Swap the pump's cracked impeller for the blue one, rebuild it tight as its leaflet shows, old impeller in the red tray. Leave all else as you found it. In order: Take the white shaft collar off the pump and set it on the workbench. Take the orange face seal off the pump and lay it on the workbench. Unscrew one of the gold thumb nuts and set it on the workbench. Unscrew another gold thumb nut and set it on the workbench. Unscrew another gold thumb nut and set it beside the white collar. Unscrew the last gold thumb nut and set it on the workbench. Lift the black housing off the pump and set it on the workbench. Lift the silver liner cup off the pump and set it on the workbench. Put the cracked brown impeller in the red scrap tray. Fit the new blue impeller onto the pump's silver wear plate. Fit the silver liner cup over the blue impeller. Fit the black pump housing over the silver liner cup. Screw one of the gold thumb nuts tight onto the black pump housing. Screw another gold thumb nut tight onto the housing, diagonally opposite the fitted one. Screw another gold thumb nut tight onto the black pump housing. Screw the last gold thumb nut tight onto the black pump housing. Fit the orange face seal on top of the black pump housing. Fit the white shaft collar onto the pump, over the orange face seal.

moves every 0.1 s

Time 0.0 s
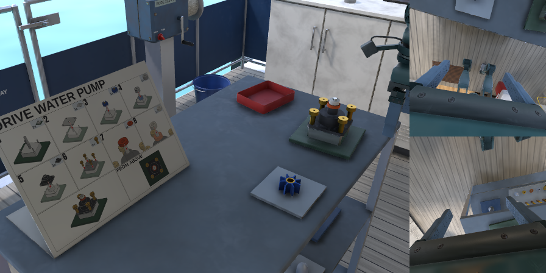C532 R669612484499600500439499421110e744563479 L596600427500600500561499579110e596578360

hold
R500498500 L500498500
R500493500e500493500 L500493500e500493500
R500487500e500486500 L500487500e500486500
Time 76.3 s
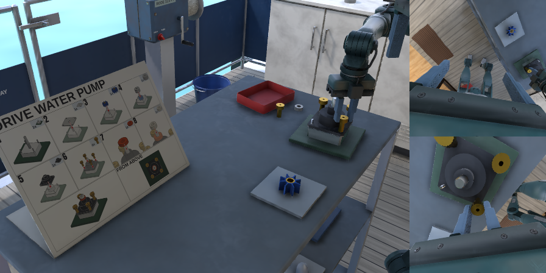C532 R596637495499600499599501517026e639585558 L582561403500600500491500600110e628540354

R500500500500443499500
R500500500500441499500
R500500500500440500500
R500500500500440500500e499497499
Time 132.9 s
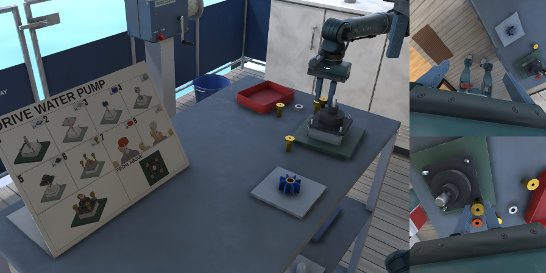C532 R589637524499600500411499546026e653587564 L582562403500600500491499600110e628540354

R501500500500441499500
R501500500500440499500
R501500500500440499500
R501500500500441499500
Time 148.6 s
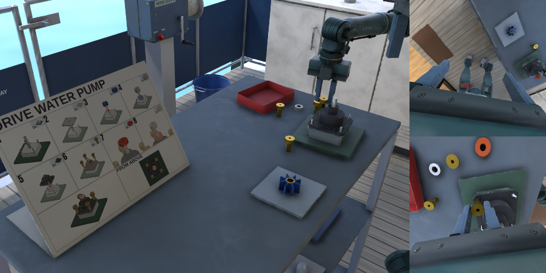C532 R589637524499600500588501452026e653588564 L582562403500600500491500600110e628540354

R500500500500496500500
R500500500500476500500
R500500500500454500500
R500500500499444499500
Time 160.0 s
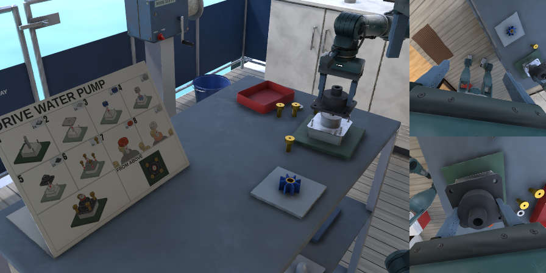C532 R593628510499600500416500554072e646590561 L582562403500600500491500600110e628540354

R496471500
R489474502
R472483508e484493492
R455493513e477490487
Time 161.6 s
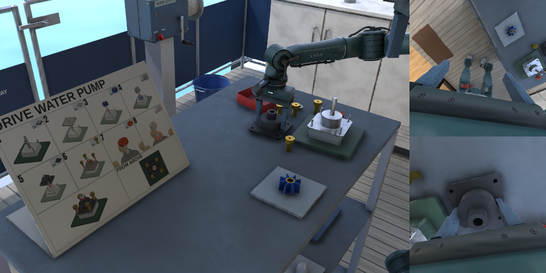C532 R550656521499600499416499554072e624598541 L582562403500600500491500600110e627540354

R500503500
R500501500500499500515
hold
R500500500500500500500
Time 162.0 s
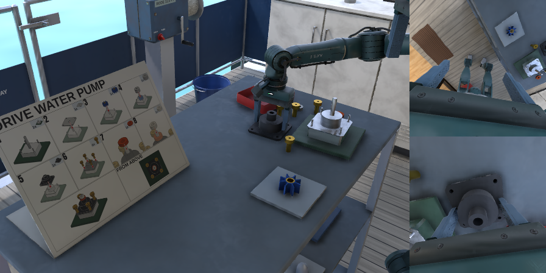C532 R550656521499600499416499554087e624599541 L582562403500600500491499600110e627540354

hold
hold
hold
R500489500
R500478500
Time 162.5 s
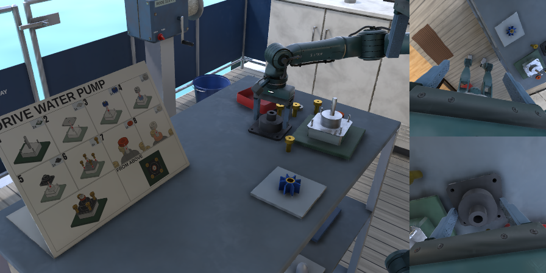C532 R550653521499600499416499554087e624598541 L582562403500600500491500600110e627540354

R500471500
R501470500500500500487
R504464499
R510458497
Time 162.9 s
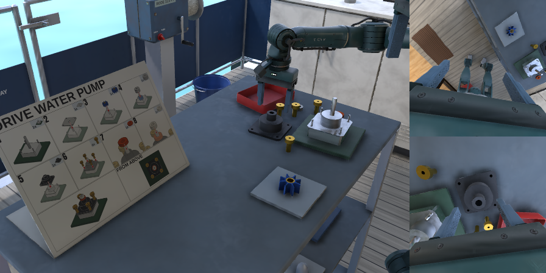C532 R552638521499600499416499554074e624593543 L582562403500600500491500600110e627540354

R523457493
R536462490
R547473487
R554484485
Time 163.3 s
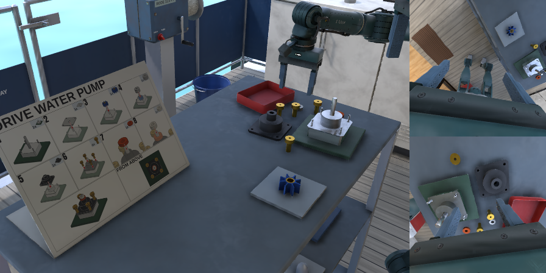C532 R568624516498600500416498554074e631588551 L582562403500600501491499600110e627540354

R557495485499501498500
R556502485
R546512487
R533520490
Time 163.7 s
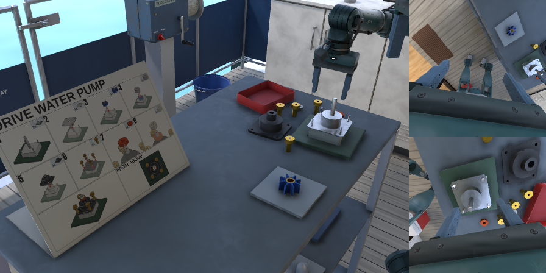C532 R590626511498600500416499554074e644588560 L582562403500600501491499600110e627540354

R518522495
R506518499
R501510500
hold
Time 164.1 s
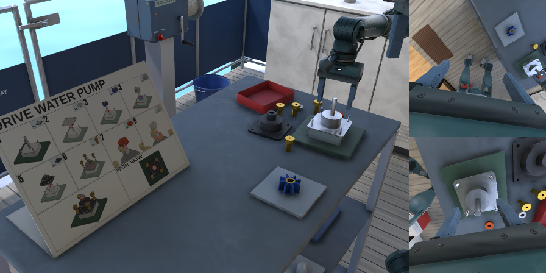C532 R593632510499600499416500554074e647589561 L582562403500600501491499600110e627540354

hold
hold
R500511500
R500522500
R500526500
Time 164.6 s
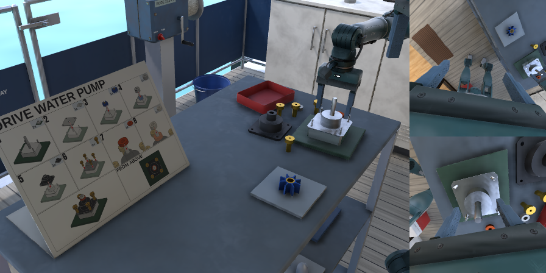C532 R593638510500600499416500554074e647590561 L582562403500600500491500600110e627540354

R500524500
R501518500
R500512500500499501500
R500506500
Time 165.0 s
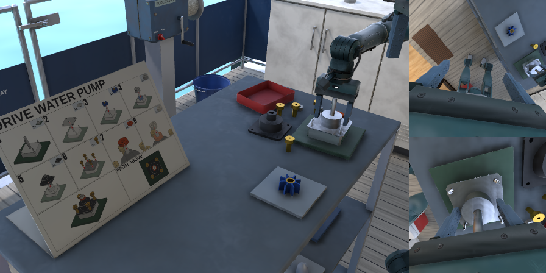C532 R593645510499600499416499554074e648592561 L582562403500600501491499600110e627540354

hold
hold
R500500500500501500460
R500500500500500500460
R500500500500500500460
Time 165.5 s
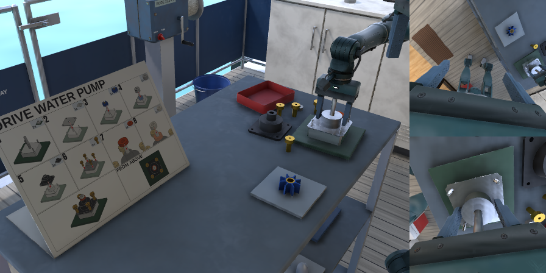C532 R593645510499600499416499554062e648592561 L582562403500600500491499600110e627540354

R500500500500500500460
R500500499500500500490
R500500499500500500490
R500500499500500500490
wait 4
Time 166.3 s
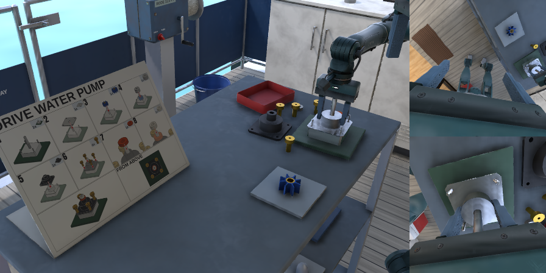C532 R593645510499600500416499554059e648592561 L582562403500600500491500600110e627540354

R500487499
R500474499
R500467500
R500468500
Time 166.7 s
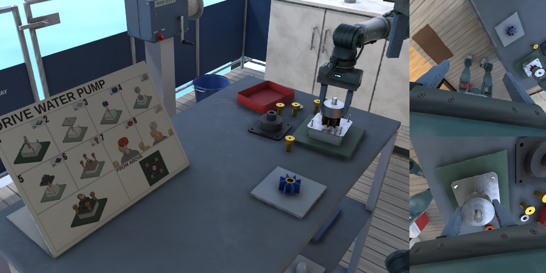C532 R593635510498600499416499554059e648590561 L582562403500600500491500600110e627540354

R500468500
R499468499
R495470492500499500500
R489476482500497499500e476498487
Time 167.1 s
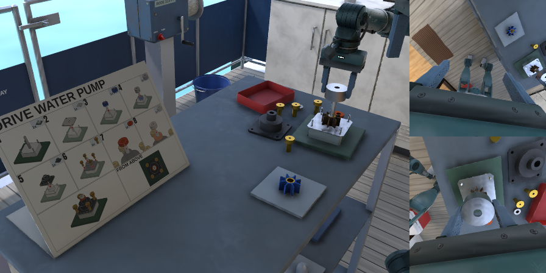C532 R591622507498600499415499553059e644588560 L582561403500600500491500600110e628540354

R479489467500496499500e463495477
R470501453500496500500e456493469
R467515449501496501500e458498465
R470529453501495501500e465508464
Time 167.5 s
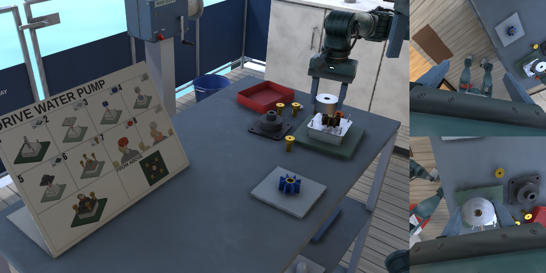C532 R579624488500600500412500547059e627586547 L582561403500600500491500600110e628540354

R476544462500495501500e476517470
R483555473499495501500e487522479
R490557484499495501500
R495552493500496501500
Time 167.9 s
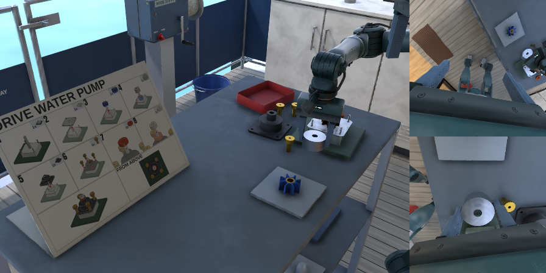C532 R572647477499600500409499541059e619594537 L582562403500600500491500600110e628540354

R498539498500497501500
R500526500
R500515500
R501508500
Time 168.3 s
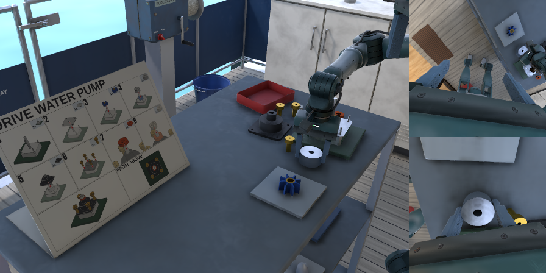C532 R572657477499600500408499539059e620599536 L582562403500600500491500600110e628540354

R501503500
R500501501500499500516
hold
R500500500500500500500
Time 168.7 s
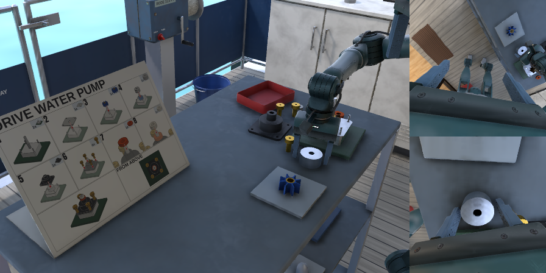C532 R572657477499600500408499538075e620600536 L582562403500600500491500600110e628540354

hold
hold
hold
R500489500
R501477500500501500493
